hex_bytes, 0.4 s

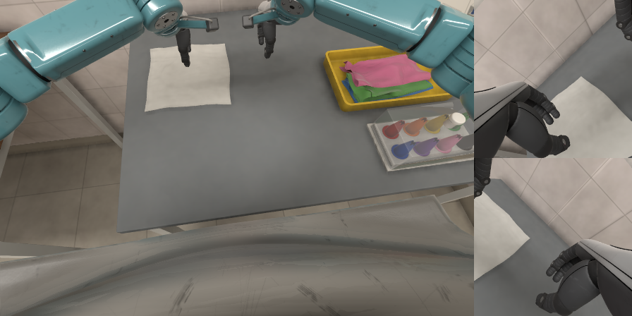R 72 409 492, 1 100 0, -15 0 99, 32, tips 15 23 124, 21 70 125, 4 70 125. L -126 408 464, 0 100 0, 15 0 -99, 31, tips 15 -23 124, 21 -70 126, 4 -69 126. Base. Head -9 66. Camera 546, 0 91 41, 100 0 0

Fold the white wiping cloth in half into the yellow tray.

95F7A08E78008008006C180076D8007FD8897FF8008907F96AD8458EC80080080069F80089A8008027777FF8007627FF800808800800800
